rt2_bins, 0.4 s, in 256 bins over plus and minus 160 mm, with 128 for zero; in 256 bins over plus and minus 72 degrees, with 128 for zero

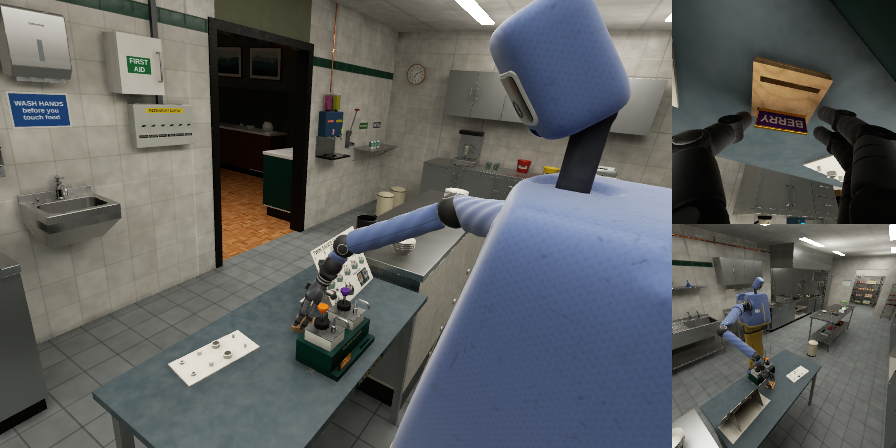R 909 -371 47, 31 29 -91, -67 74 0, 84, tips 0 -54 176, 15 53 178, -15 53 178. Base. Camera -23 534 921, 62 -71 -34, -73 -68 8

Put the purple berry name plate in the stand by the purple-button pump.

0 128 128 128 128 128 128 137 128 135 128 128 128 128 128 110 128 128 128 128
